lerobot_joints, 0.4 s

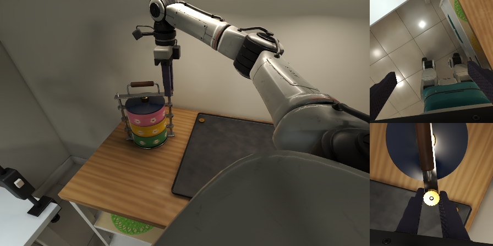R joints 95 56 -79 58 84 -105 -28, 527 -500 228, -1 0 -100, 50 -87 0, 27. L joints 139 21 -89 87 -44 108 -105, 332 68 469, 0 0 -100, 0 -100 0, 128. Torso joints 392. Base. Head -53 39. Camera 122 -68 552, 47 -62 -63, -79 -61 0
{"right_j1.pos": 94.5, "right_j2.pos": 56.2, "right_j3.pos": -78.7, "right_j4.pos": 58.2, "right_j5.pos": 84.0, "right_j6.pos": -104.8, "right_j7.pos": -28.3, "right_grip.pos": 21, "left_j1.pos": 138.6, "left_j2.pos": 21.2, "left_j3.pos": -88.7, "left_j4.pos": 87.5, "left_j5.pos": -43.7, "left_j6.pos": 108.5, "left_j7.pos": -105.3, "left_grip.pos": 100, "t1.pos": 391.8, "forward.pos": 0.0, "left.pos": 0.0, "turn_left.pos": 0.0, "pan.pos": -52.6, "tilt.pos": 39.2}

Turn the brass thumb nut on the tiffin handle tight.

{"right_j1.pos": 94.4, "right_j2.pos": 56.0, "right_j3.pos": -78.5, "right_j4.pos": 57.9, "right_j5.pos": 83.9, "right_j6.pos": -104.3, "right_j7.pos": 23.8, "right_grip.pos": 0, "left_j1.pos": 138.5, "left_j2.pos": 21.2, "left_j3.pos": -88.8, "left_j4.pos": 87.3, "left_j5.pos": -43.7, "left_j6.pos": 108.5, "left_j7.pos": -105.4, "left_grip.pos": 100, "t1.pos": 392.1, "forward.pos": 0.0, "left.pos": 0.0, "turn_left.pos": 0.0, "pan.pos": -52.5, "tilt.pos": 39.2}
